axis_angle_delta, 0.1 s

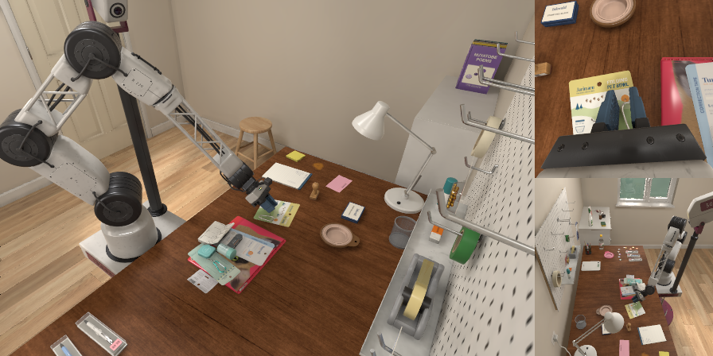R 433 385 72, 75 16 -64, 21 -98 0, 19. Camera 961 -424 901, -46 67 -58, 82 57 1

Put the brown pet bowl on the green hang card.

position: 4.8 0.9 1.2; rotation: 0.01 0.03 -1.00 1.1; gripper: 3.1
